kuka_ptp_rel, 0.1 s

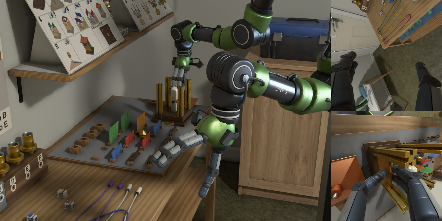R joints 54 14 73 -9 -83 -117, 381 -554 114, 22 45 -87, 38 78 50, 0, tips 0 -7 145, 12 10 147, -12 10 147. L joints 29 -7 121 1 -109 -5, 461 418 273, 65 29 -71, -65 -29 -71, 126, tips 0 75 145, 12 -74 147, -12 -74 147. Torso joints 749. Base. Camera 558 1346 790, -6 -93 -37, -100 7 0

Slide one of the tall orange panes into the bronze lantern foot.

R: PTP_REL {A1 0.02, A2 0.12, A3 -0.59, A4 -0.01, A5 0.47, A6 0.05}
R: SET_thumb({thumb_x 0.0, thumb_y -1.9, thumb_z 0.8})
R: SET_index({index_x 0.0, index_y 2.0, index_z 0.7})
R: SET_middle({middle_x 0.0, middle_y 1.5, middle_z 1.2})
